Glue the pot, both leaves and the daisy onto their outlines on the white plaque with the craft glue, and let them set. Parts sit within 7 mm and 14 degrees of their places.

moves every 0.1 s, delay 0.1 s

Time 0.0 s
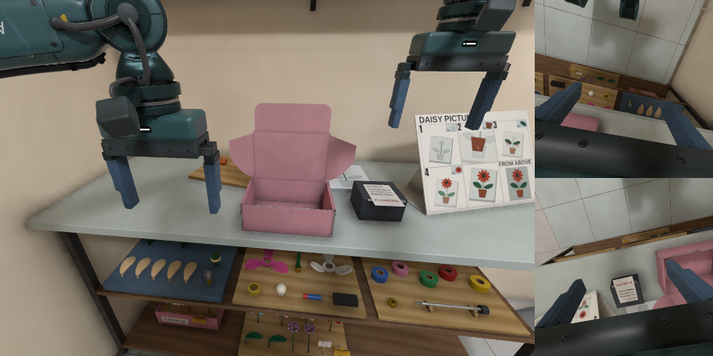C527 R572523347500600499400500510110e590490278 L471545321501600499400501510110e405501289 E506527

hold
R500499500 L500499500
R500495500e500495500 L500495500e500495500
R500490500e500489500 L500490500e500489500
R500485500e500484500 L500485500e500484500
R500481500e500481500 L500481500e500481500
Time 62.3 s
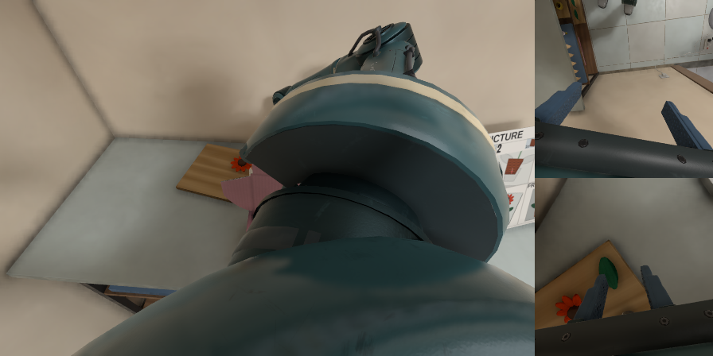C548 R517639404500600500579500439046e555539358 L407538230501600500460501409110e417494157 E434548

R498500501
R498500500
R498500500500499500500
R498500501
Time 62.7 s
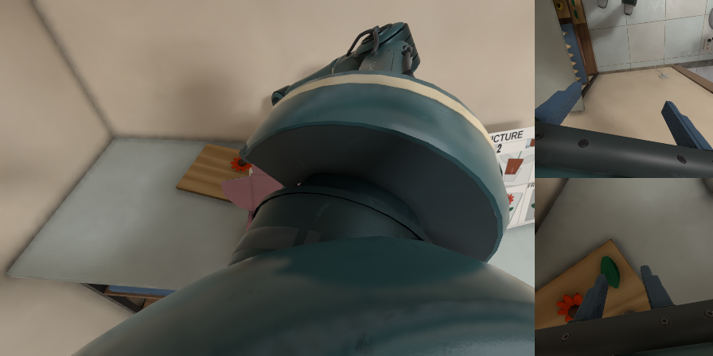C548 R516639404500600500580500439046e555539359 L407538230501600500460501409110e417494157 E434548

R498500501
R498500501
hold
R499500501
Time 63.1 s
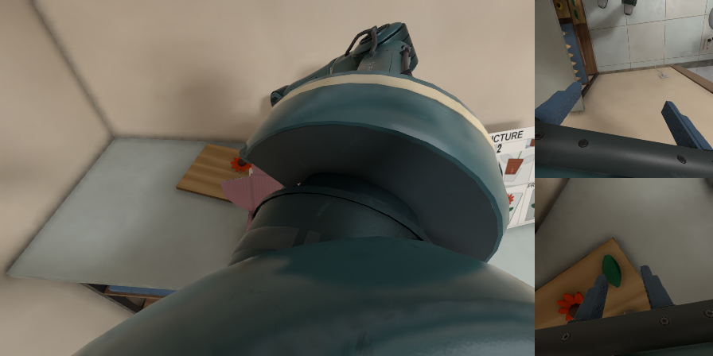C548 R515639405500600500580500440046e554539359 L407538230501600500460501409110e417494157 E434548

R498500501500499500500
hold
R498500500
R498501500
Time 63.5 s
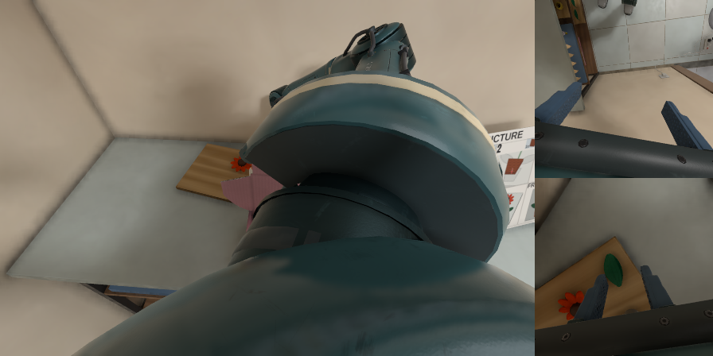C548 R515639405500600500581500441046e553539359 L407538230501600500460501409110e417494157 E434548

R498501501
R498500501500499500500
hold
R498500500
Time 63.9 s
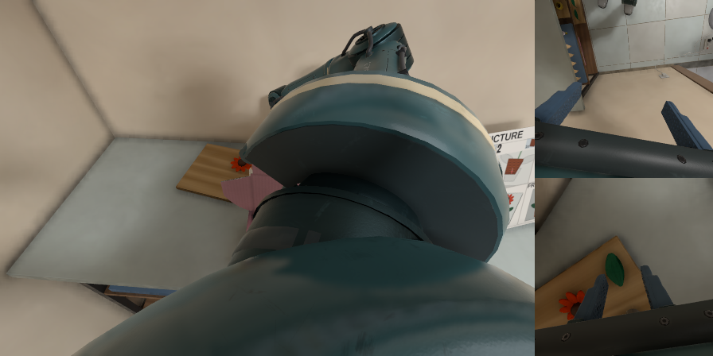C548 R514639405500600500581500441046e552539360 L407538230501600500460501409110e417494157 E434548

hold
hold
hold
R500500501
hold
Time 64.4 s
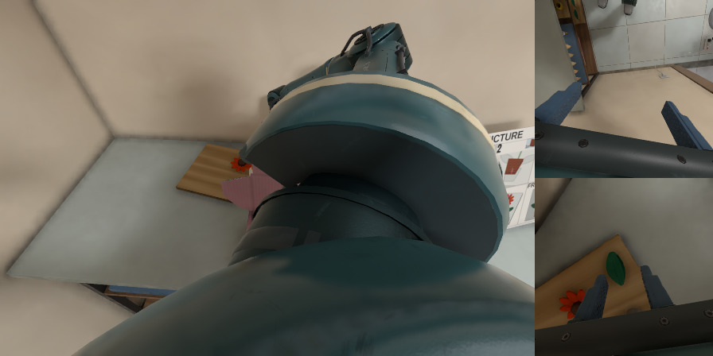C548 R513639405499600500581500442046e552539360 L407538230501600500460501409110e417494157 E434548

R499500500
R499500500
R498500501500499500500
hold
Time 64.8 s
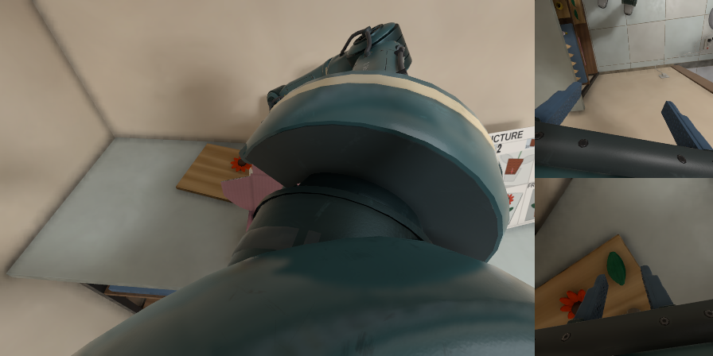C548 R513639406499600500581500442046e552539360 L407538230501600500460501409110e417494157 E434548

R499501500
R499501500
hold
R499500501
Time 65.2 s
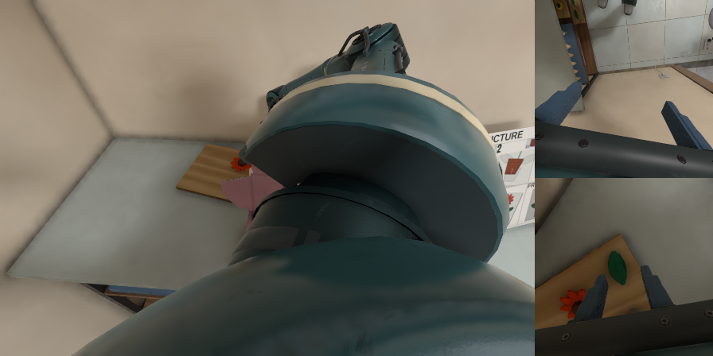C548 R512640406500600500582500442046e551539360 L407538230501600500460501409110e417494157 E434548

R498500501
hold
hold
R499500500500499500500
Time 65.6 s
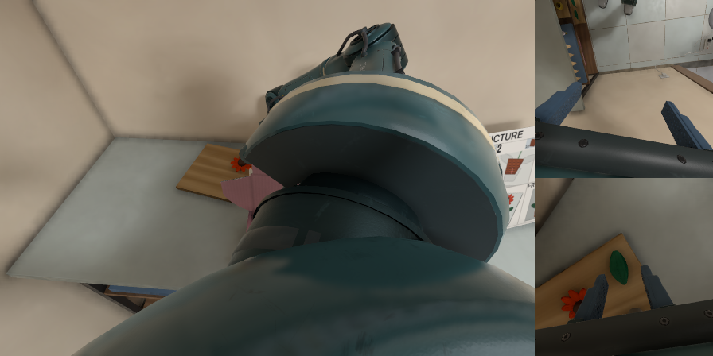C548 R512640406500600500582500442046e551539360 L407538230501600500460501409110e417494157 E434548

hold
R499501500
R499501501
hold
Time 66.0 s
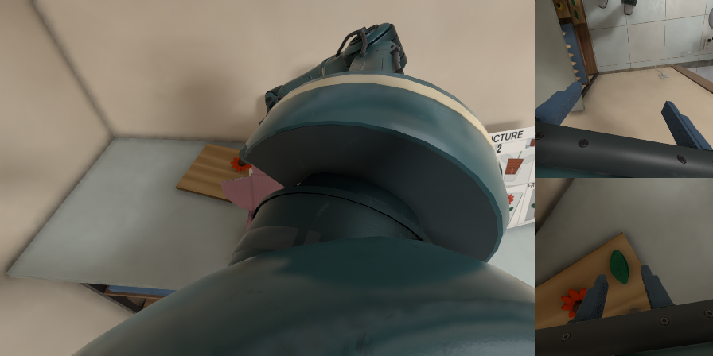C548 R511640406500600500582500443046e550539361 L407538230501600500460501409110e417494157 E434548

hold
hold
R499501500
hold
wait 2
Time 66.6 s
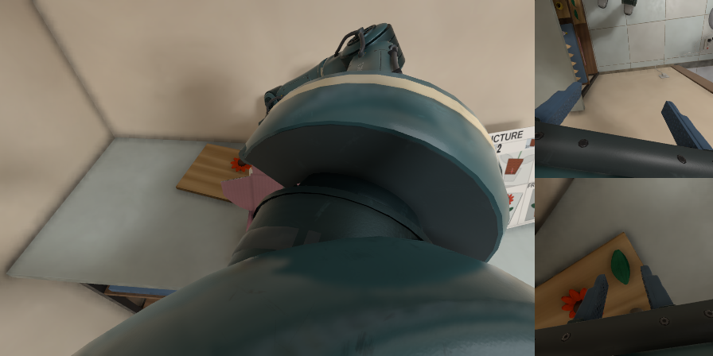C548 R511640406500600500582500443046e550540361 L407538230501600500460501409110e417494157 E434548

R499500500
hold
R499501500
hold
hold
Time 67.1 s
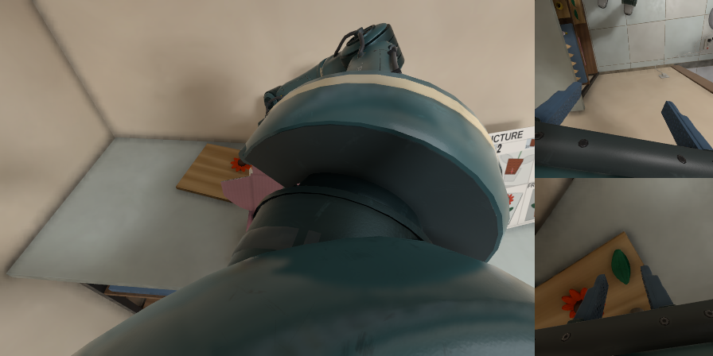C548 R511640406500600500582500443046e549540361 L407538230501600500460501409110e417494157 E434548

R500501501
R500501501500499500500
hold
hold
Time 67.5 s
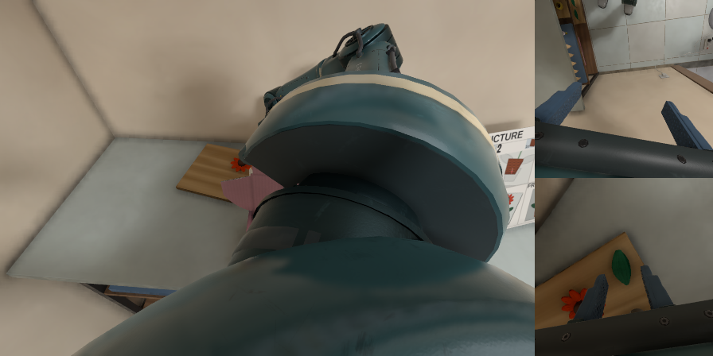C548 R511641407500600500583500444046e549540361 L407538230501600500460501409110e417494157 E434548

hold
R500501500
hold
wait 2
R498507499
